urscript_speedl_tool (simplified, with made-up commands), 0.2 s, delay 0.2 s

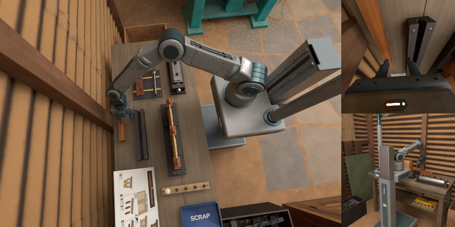R -253 973 254, 6 91 -42, 99 -1 12, 50. Base. Camera 1072, 0 96 29, 100 0 0

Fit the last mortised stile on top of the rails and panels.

speedl(in_tool([0.007, -0.006, 0.004, 0.00, 0.00, 0.00]), a=5)
rq_move(140)
set_base([0.000, 0.000, 0.00])
